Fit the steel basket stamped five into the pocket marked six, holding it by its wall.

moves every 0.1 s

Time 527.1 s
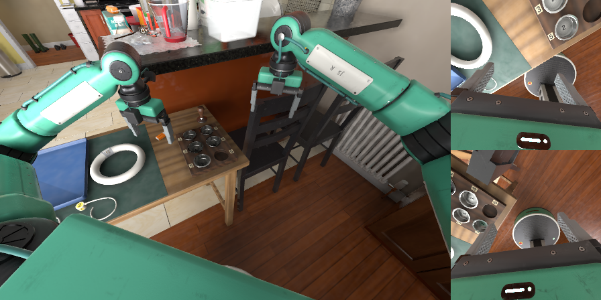C547 R537578365500600501596500471110e604553307 L446590346500600499595499470110e367574316

R501499499 L501499499500500500460
L506504505500500500460e504500505
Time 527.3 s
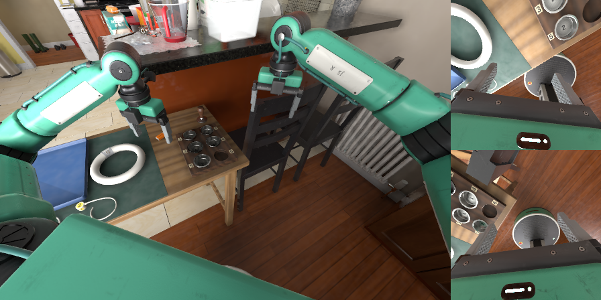C547 R538578365500600500596500471110e604553307 L446591346500600499595499470089e367574316

L514511515500500500460e509497511
L522518524500501500460e514494517
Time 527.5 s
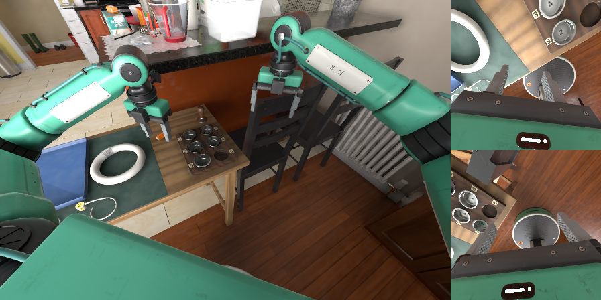C547 R538578365500600500596500471110e604553307 L450594351500600499595499470049e369573318

L528522530501501500476e518492521
L530525532501501500500e522493523
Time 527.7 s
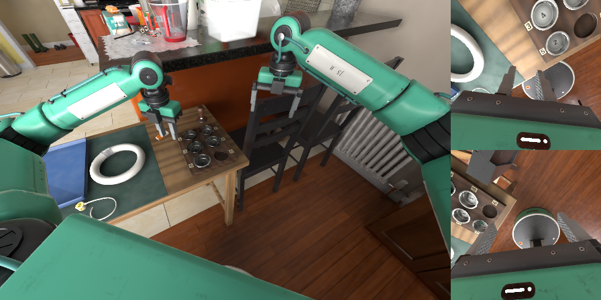C547 R537578365500600500596500471110e604553307 L455599357500600499595500469036e372572322

L530525532e527500524
L530526533501501500500
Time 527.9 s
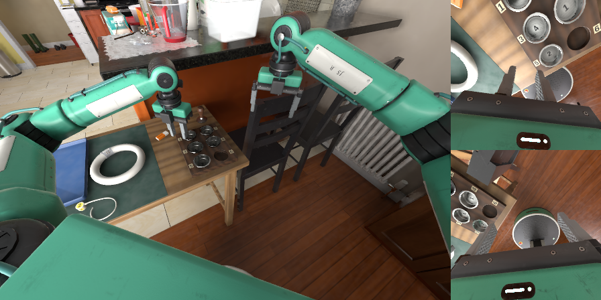C547 R537578365500600500596500471110e604553307 L461605364500600499595500469036e377571327

L531526534
L531526534
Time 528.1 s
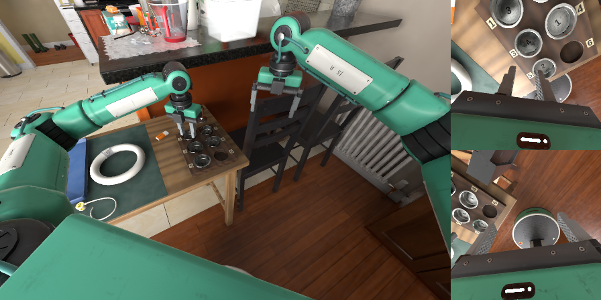C547 R537578365500600500596500471110e604553307 L468610372500600499595500468036e384574332

L530525535501501500500
L528524536
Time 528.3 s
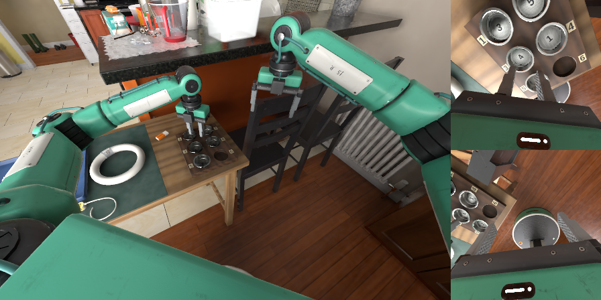C547 R537578365500600500596500471110e604553307 L474616379500600499595500468036e391577336

L527524537501501499500
L525523538
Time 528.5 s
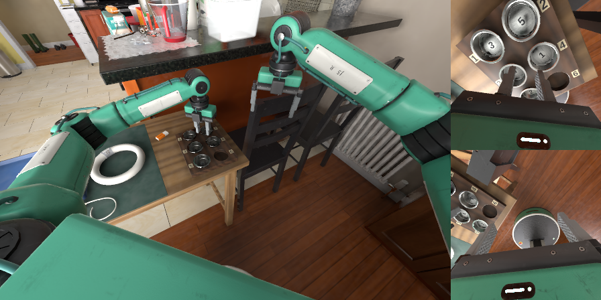C547 R537578365500600500596500471110e604553307 L479621387500600499594500467036e398579339

L523521539501501500500
L519517535e534502513
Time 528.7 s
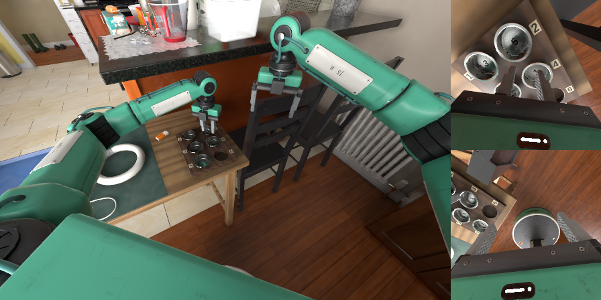C547 R537578365500600500596500471110e604553307 L484625395500600499594500466036e405581342

L514512527
L508506517
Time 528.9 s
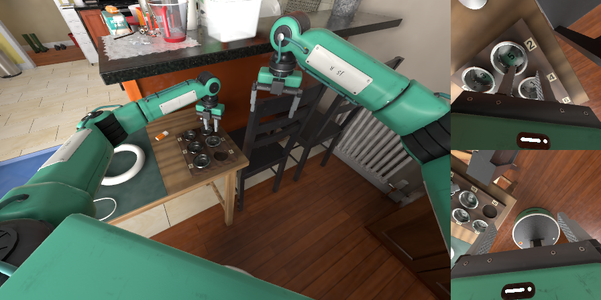C547 R537578365500600500596500471110e604553307 L486628401500600500594500466036e411581344

L504502507
R500499498
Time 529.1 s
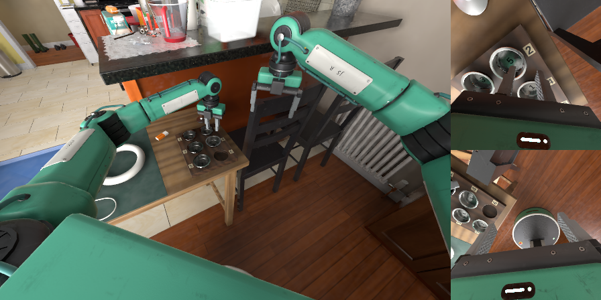C547 R537578365500600500596500471110e604553307 L486628402500600500594500466036e413581345

hold
hold
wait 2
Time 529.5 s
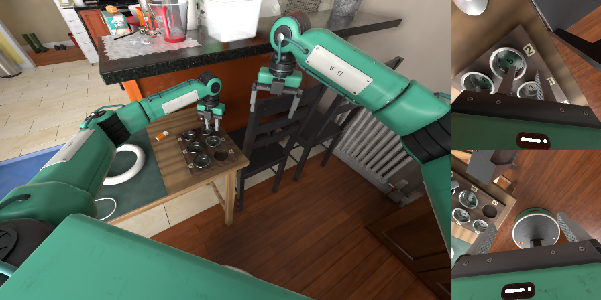C547 R537578365500600500596500471110e604553307 L487628402500600500594500466036e412581345

L501498498
hold
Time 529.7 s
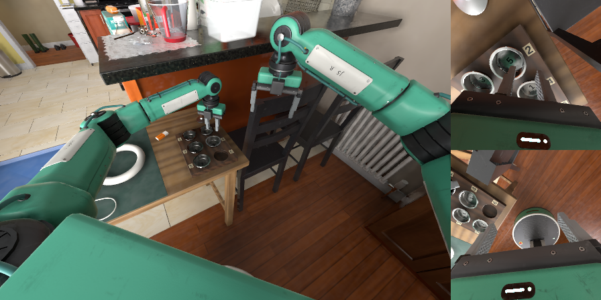C547 R537578365500600500596500471110e604553307 L487628402500600500594500466036e412581345

hold
L500499499
L499505499500501500500
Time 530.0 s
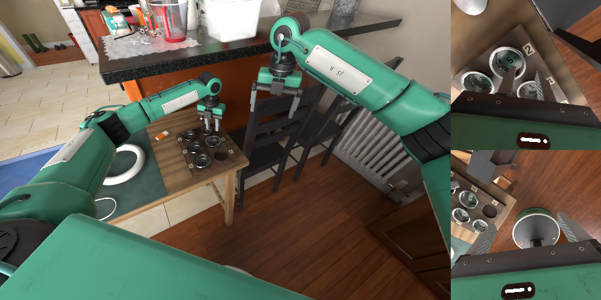C547 R537578365500600500596500471110e604553307 L487628402500600500594500466036e412581345

L499511500
L499512500
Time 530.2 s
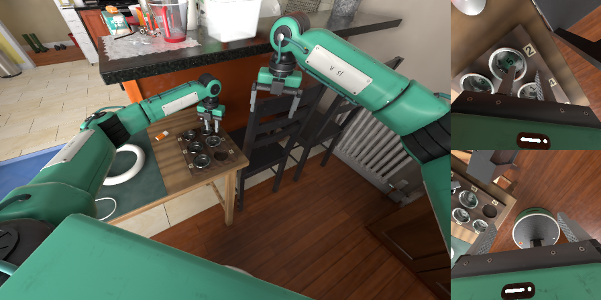C547 R537578365500600500596500471110e604553307 L486631402500600500594500466036e412582344

L500509500
hold
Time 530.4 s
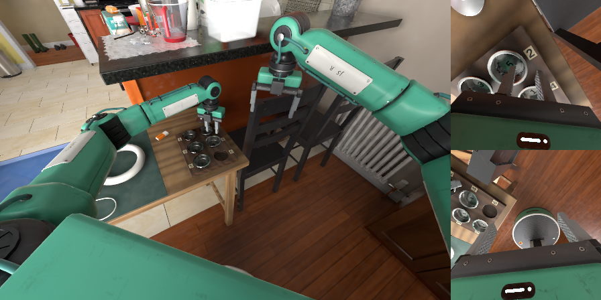C547 R537578365500600500596500471110e604553307 L486633402500600500594500466036e412583344

hold
hold
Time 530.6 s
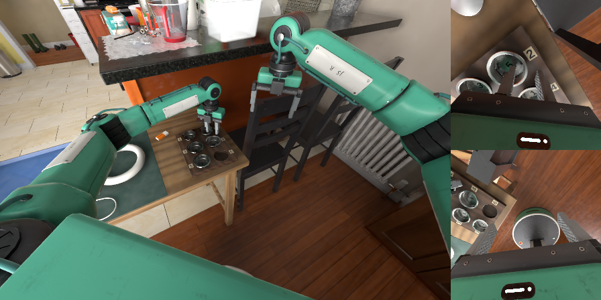C547 R537578365500600500596500471110e604553307 L486633402500600500594500466036e412583344

L500499498500500500464
hold
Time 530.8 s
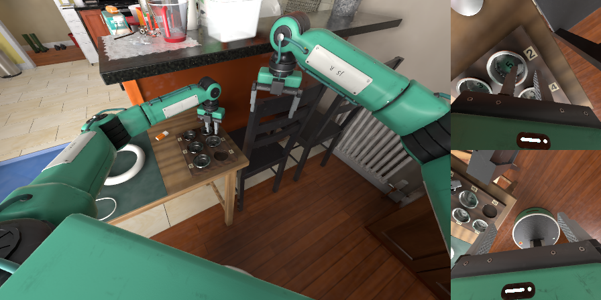C547 R537578365500600500596500471110e604553307 L486633402500600500594500466019e412583344

hold
hold
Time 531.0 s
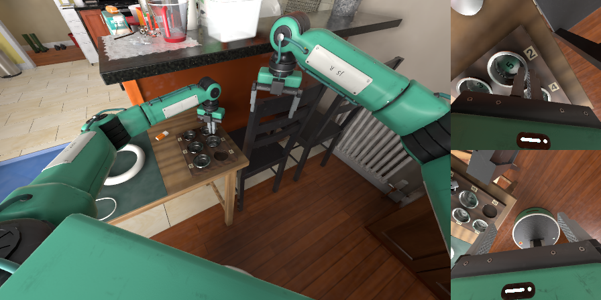C547 R537578365500600500596500471110e604553307 L486633402500600500594500466006e412583344

hold
L501499499
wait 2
L501492499
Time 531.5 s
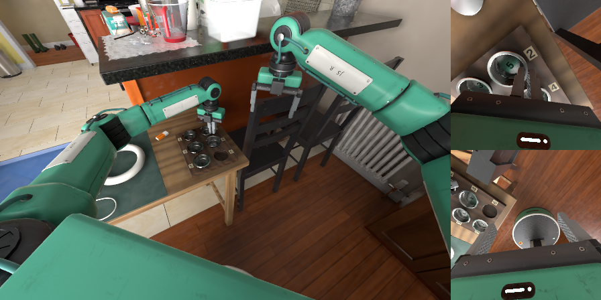C547 R537578365500600500596500471110e604553307 L486633402500600500594500466006e412583344

L501485498
L503479494
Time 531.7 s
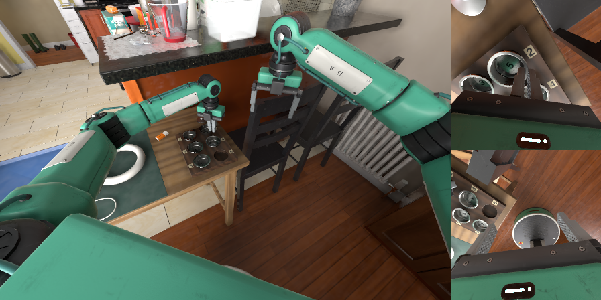C547 R537578365500600500596500471110e604553307 L486630401500600500594500466006e412582344

L506477488
L511479477
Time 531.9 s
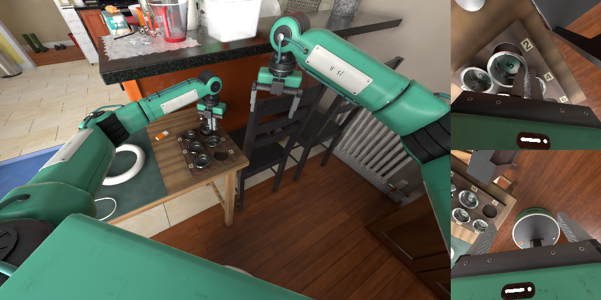C547 R537578365500600500596500471110e604553307 L488625399500600500594500466006e412581344

L516483466
L520490457500500501500e502500501
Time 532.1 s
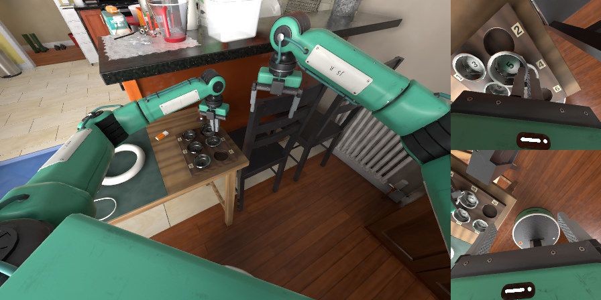C547 R537578365500600500596500471110e604553307 L491622391500600501594500466006e411581344

L522494453500499502500e504501501
L522498453
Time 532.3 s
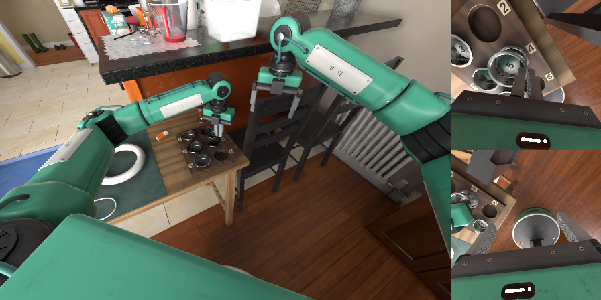C547 R537578365500600500596500471110e604553307 L496621381498600501594502466006e411581344

L521501456500500501500
L518504462500500501500
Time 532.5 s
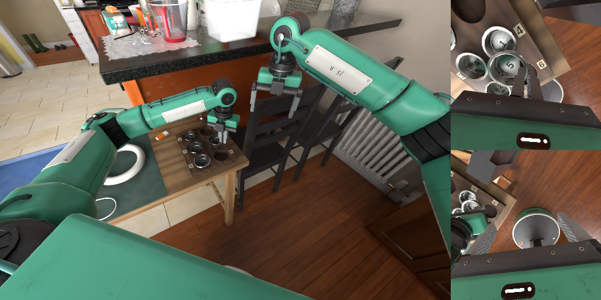C547 R537578365500600500596500471110e604553307 L500622372498600501594502466006e413582344

L515506469
L511509477
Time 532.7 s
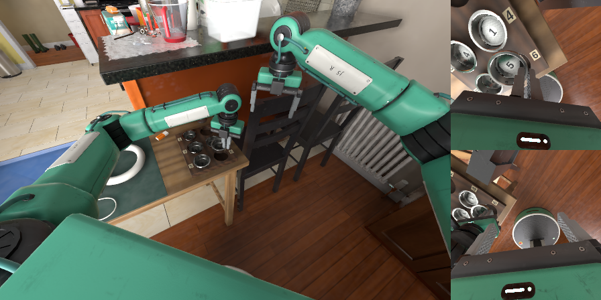C547 R537578365500600500596500471110e604553307 L503624366497600501594503466006e414584344

L508509485
L504506492
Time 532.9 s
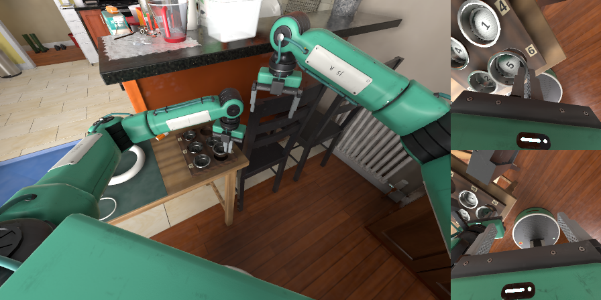C547 R537578365500600500596500471110e604553307 L504626364498600501594503466006e415586344

hold
hold
hold
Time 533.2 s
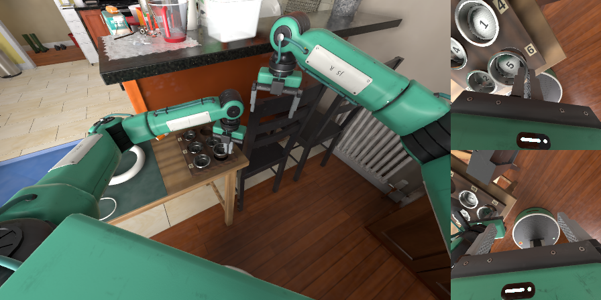C547 R537578365500600500596500471110e604553307 L504626364498600501594502466006e415586344

L500500498
L500502498
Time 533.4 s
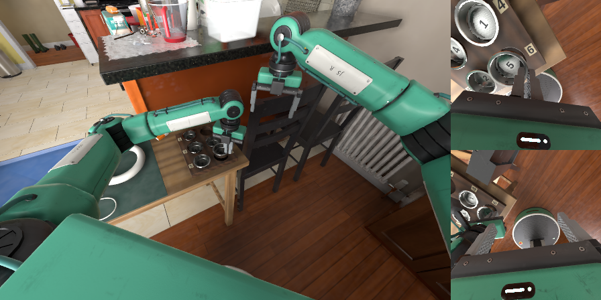C547 R537578365500600500596500471110e604553307 L504626364498600501594502466006e415586344

L500504498
L500505498499501500500
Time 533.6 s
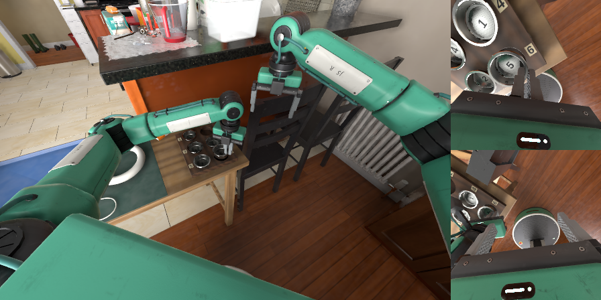C547 R537578365500600500596500471110e604553307 L504628363498600501594502466006e415587344

L500505498
L500504499
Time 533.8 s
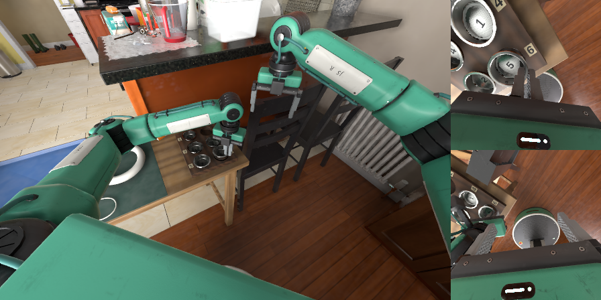C547 R537578365500600500596500471110e604553307 L504629363498600500594502465006e415587344

L500504499
L500504499
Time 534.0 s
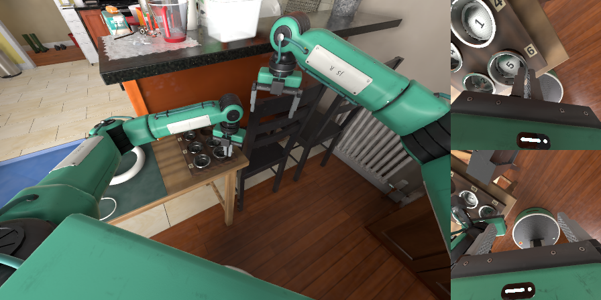C547 R537578365500600500596500471110e604553307 L504630363498600500594502465006e415588343

L501504499
L501504499
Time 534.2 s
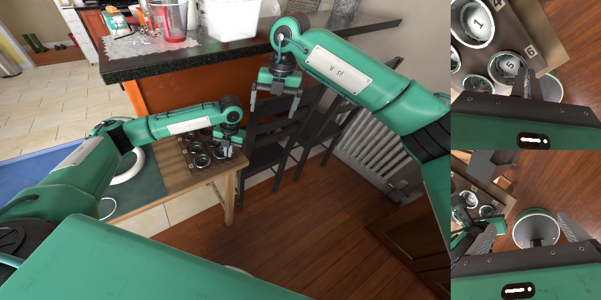C547 R537578365500600500596500471110e604553307 L504631363498600500594502465006e415588343

L500505499
L500505499
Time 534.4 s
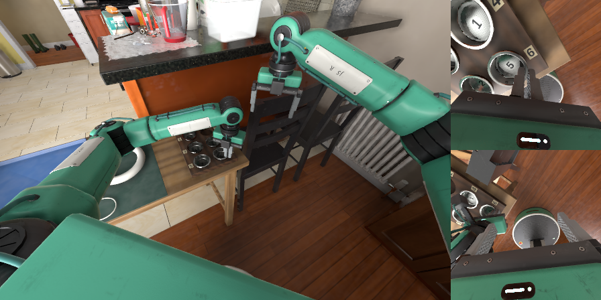C547 R537578365500600500596500471110e604553307 L504632363498600500594502465006e415589343

L500504499
L501504499
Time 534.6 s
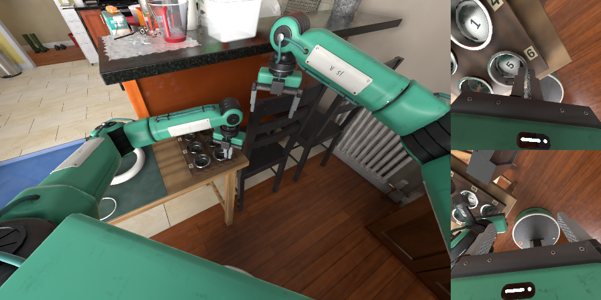C547 R537578365500600500596500471110e604553307 L504633363498600500594502465006e415589343

hold
L500499499
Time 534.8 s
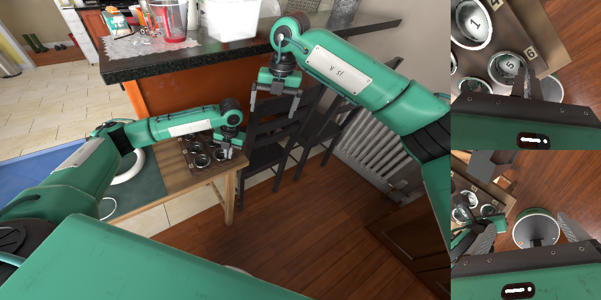C547 R537578365500600500596500471110e604553307 L504633363498600500594502465006e415590343

hold
hold
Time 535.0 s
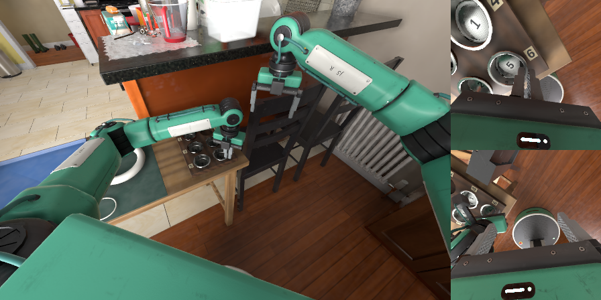C547 R537578365500600500596500471110e604553307 L504633363498600500594502465006e415589343

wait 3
L500499499500500500530
hold
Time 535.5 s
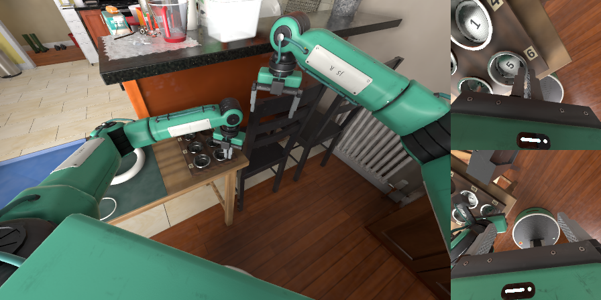C547 R537578365500600500596500471110e604553307 L504633363498600500594502465012e415589343

hold
hold
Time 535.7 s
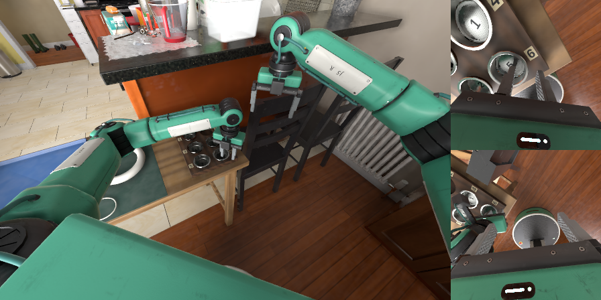C547 R537578365500600500596500471110e604553307 L504633363498600500594502465036e415589343

L501497499
L501488499
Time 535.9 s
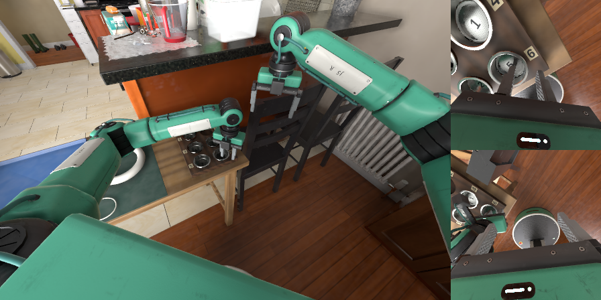C547 R537578365500600500596500471110e604553307 L504633363498600500594502465036e415589343

L501478498
L501467496e503481507
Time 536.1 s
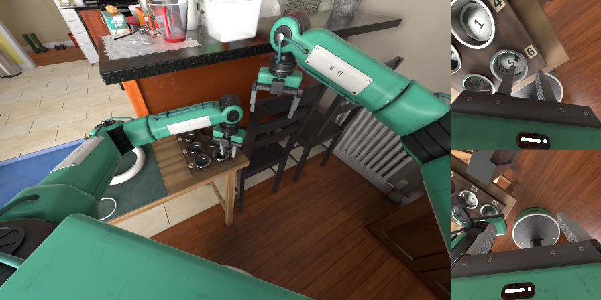C547 R537578365500600500596500471110e604553307 L504629363498600500594502465036e415588343

L503460494e502467510
L506456489e504456512
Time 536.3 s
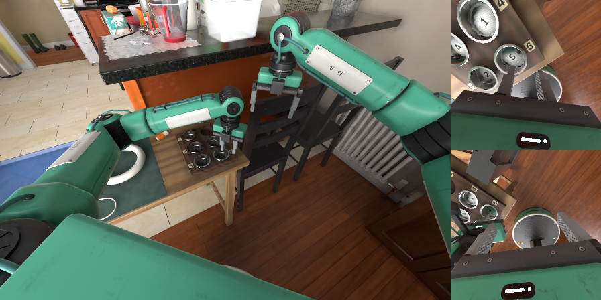C547 R537578365500600500596500471110e604553307 L504621362498600500594502465036e415581345

L509459484e505457510
L509468482e506466507
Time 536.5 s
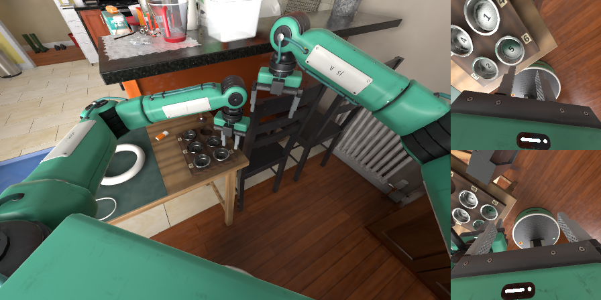C547 R537578365500600500596500471110e604553307 L506613359498600500594502465036e416572348

L508476485e508478505
L505488491
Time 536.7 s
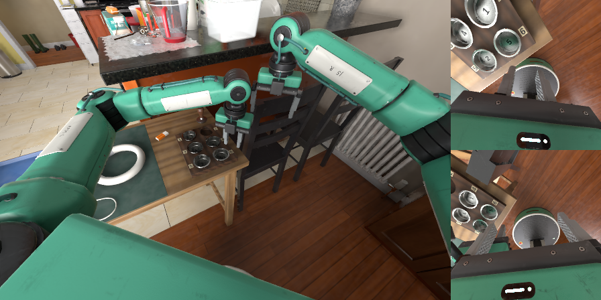C547 R537578365500600500596500471110e604553307 L508607356498600500594502466036e417566349

hold
hold
